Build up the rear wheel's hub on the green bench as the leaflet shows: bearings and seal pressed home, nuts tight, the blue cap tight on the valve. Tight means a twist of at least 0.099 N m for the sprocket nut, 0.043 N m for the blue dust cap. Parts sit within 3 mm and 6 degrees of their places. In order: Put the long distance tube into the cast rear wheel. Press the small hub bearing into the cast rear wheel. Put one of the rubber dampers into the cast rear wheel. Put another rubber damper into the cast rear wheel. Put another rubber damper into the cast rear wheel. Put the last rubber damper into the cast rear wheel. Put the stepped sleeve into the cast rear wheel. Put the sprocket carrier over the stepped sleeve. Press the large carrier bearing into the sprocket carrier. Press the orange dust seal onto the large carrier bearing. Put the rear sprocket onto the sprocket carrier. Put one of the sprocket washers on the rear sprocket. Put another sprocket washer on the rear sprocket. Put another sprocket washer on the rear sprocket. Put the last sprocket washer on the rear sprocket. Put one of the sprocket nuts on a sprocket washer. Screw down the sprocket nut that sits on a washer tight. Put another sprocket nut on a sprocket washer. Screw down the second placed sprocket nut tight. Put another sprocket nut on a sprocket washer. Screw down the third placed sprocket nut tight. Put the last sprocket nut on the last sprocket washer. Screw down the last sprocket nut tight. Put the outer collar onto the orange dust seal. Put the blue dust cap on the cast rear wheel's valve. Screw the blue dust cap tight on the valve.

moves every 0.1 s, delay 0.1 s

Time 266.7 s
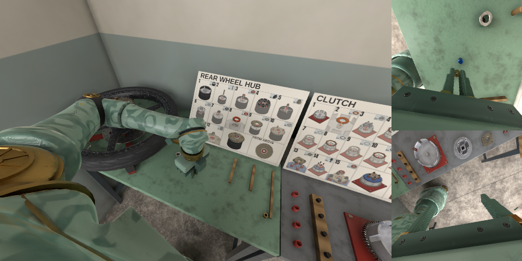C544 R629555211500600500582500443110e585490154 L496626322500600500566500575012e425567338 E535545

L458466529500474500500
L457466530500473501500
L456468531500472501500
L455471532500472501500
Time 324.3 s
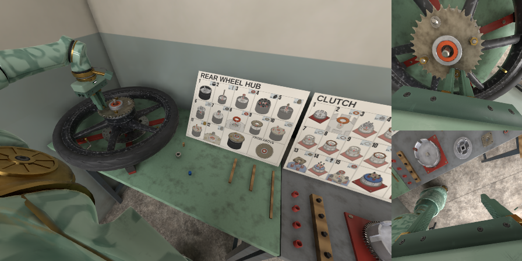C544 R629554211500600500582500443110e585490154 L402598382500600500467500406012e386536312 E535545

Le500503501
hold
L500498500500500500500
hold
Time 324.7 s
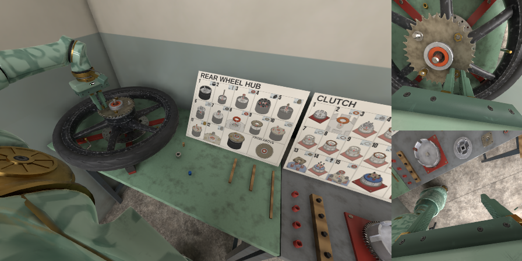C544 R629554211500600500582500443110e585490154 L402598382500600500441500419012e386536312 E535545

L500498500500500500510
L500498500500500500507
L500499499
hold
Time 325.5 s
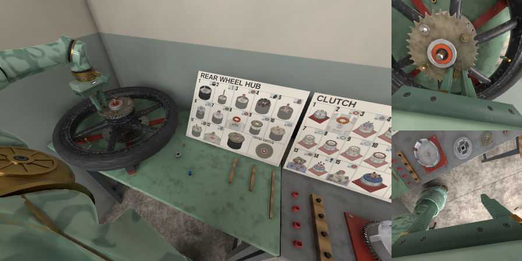C544 R629554211500600500582500443110e585490154 L402597382500600500464500407019e386537312 E535545

L500499500501442501500
L500499500501441501500
L500499500501441500500
L500500500501441499500
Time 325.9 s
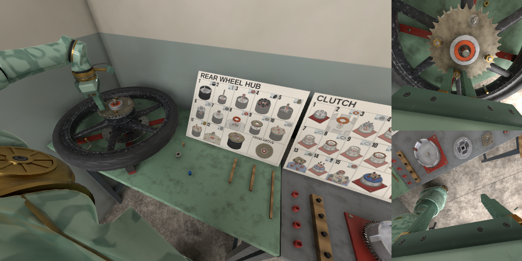C544 R629554211500600500582500443110e585490154 L402597382499600500550500414019e386537312 E535545

L500500500500441500500e500503500
L499499500500442500500
L500500500501442500500
L500500499501442500500
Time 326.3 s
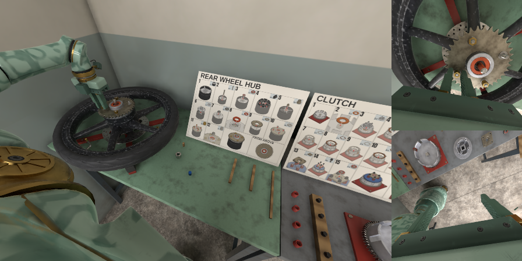C544 R629555211500600500582500443110e586490154 L402597383500600500599500485019e386537312 E535545

L500499499500442500500
L500499500500441500500e500505501
L500500500500441500500
L500500500500442500500
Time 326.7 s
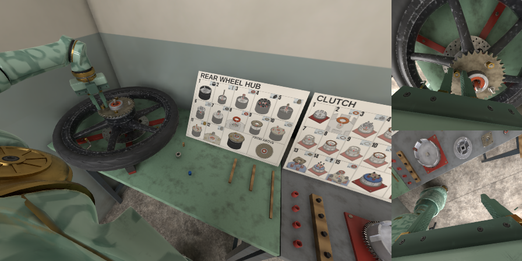C544 R629554211500600500582500443110e585490154 L402597382500600500573500568019e385538312 E535545

L499500499500442500500
L500500499501441500500
L500499499500442500500
L500499500500442500500
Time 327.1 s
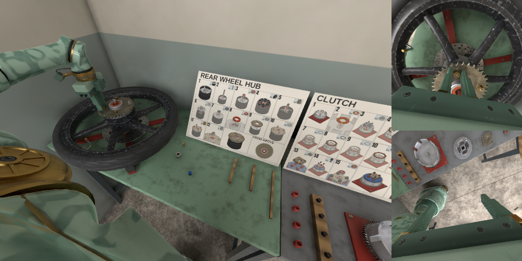C544 R629554211500600500582500443110e585490154 L402597382500600500493500600019e385538312 E535545

L500500500500441500500
L500500500500441500500
L500499500500443500500
L500499499501450500500
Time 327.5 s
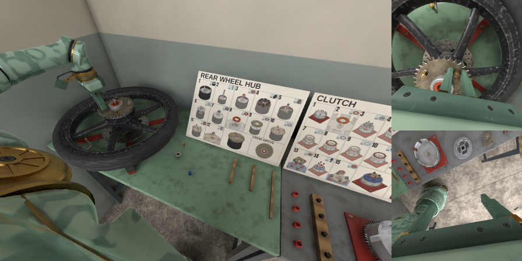C544 R629554211500600500582500443110e585490154 L402597382500600500418500557019e385538312 E535545

L500500499501459500488
L499500500500476500500
L500500500
hold
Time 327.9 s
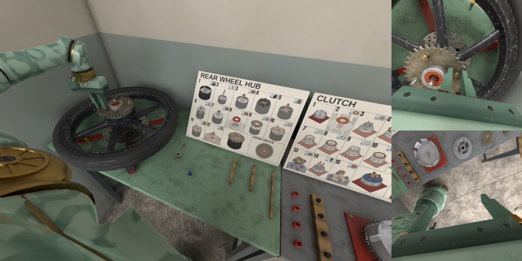C544 R629554211500600500582500443110e585490154 L402597382500600500401500511019e385538312 E535545

L500499500500500500500
hold
hold
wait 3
L500499500500524500500
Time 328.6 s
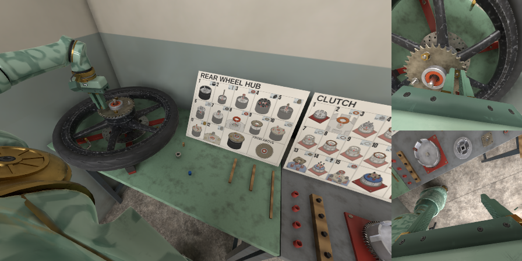C544 R629554211500600500582500443110e585490154 L402597382500600500401500511012e385538312 E535545

L500499500500549500500e499502499
L500499500500557500500
L500499500500556500500
L499499499500556500500
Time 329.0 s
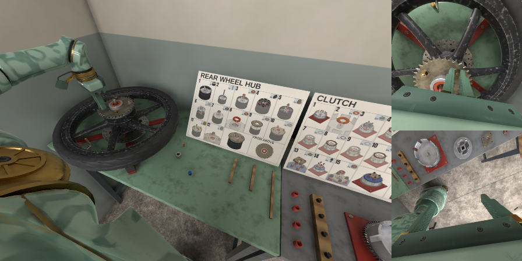C544 R629554211500600500582500443110e585490154 L402597382500600500430500572012e385539312 E535545

L499499499500556500500
L500499500500557501500
L500499500500557501500
L500499500500557500500
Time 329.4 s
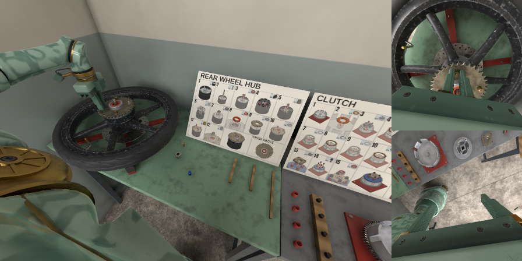C544 R629554211500600500582500443110e585490154 L402597382500600500509500600012e385538312 E535545

L499499500500557500500
L499499500500557500500
L499499500499557500500e500503500
L500499500499557500500
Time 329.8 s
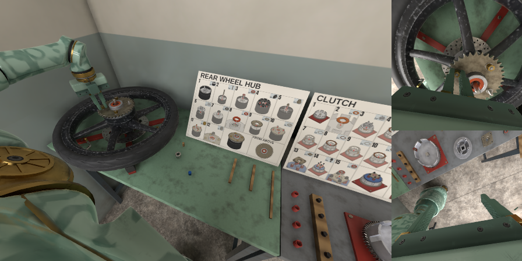C544 R629554211500600500582500443110e585490154 L402598382500600500583500556012e385537312 E535545

L500499500500556500500
L500499500500557500500
L500499500500557500500
L500499500500557500500
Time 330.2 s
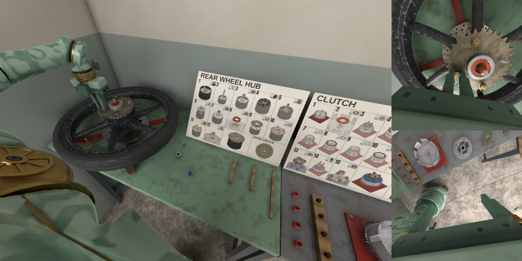C544 R629554211500600500582500443110e585490154 L402598382500600500596500473012e385538312 E535545

L500499500500557500500
L500499500500557500500
L500499500500556500500e500501501
L500499500500556500500
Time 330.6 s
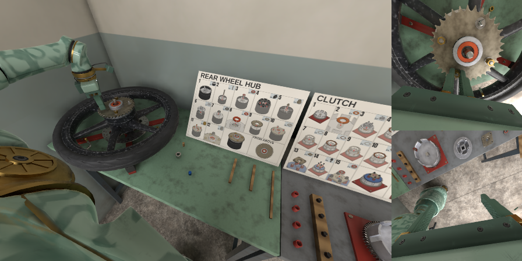C544 R629554211500600500582500443110e585490154 L402598382500600500541500409012e386536312 E535545

L500499500500557500500
L500499500499558500500
L500499500499553500500
L500499500500532500500
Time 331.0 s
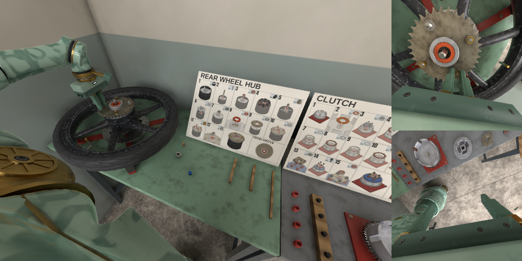C544 R629554211500600500582500443110e585490154 L402598382500600500458500409012e386536312 E535545

L500499500500511500500
hold
hold
L500499500500500500510
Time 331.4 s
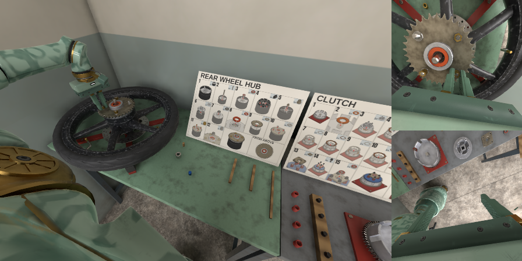C544 R629554211500600500582500443110e585490154 L402598382500600500441500419012e386536312 E535545

L500499500500500500507
hold
hold
L500500499500496500500
